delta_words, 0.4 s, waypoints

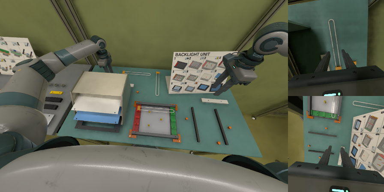R 379 410 300, -1 100 0, 9 0 100, 38. L -281 580 589, 0 100 0, 10 0 100, 49. Base. Head 6 57. Camera 636, 0 84 54, 100 0 0

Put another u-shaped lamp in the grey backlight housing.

R right 81 up 41 away 5 tipright 1 open 5 L down 5 tipaway 1 B500500500 E499499
